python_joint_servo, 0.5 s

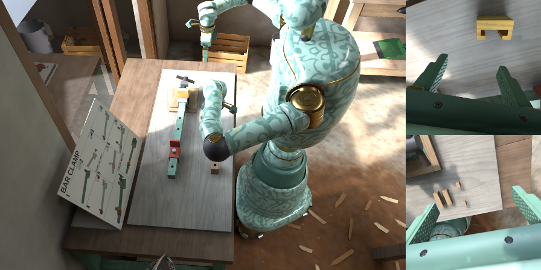R joints 87 64 -78 117 -131 117 14, 418 -297 199, 0 0 -100, -1 -100 0, 110. L joints 85 30 -96 120 -136 98 32, 369 75 108, 4 -6 -100, 49 87 -3, 74. Torso joints 354. Base. Camera 339 975 1171, 5 -62 -79, -100 -8 0
right.servo_j([1.511, 1.110, -1.358, 2.047, -2.292, 2.036, 0.253])
right.gripper.move(0.110)
left.servo_j([1.487, 0.529, -1.670, 2.096, -2.375, 1.718, 0.555])
left.gripper.move(0.074)
torso.move(0.354)
base.move(0.000, 0.000, 0.000)

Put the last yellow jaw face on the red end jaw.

right.servo_j([1.510, 1.110, -1.359, 2.046, -2.293, 2.036, 0.253])
left.servo_j([1.438, 0.632, -1.697, 2.212, -2.446, 1.784, 0.776])
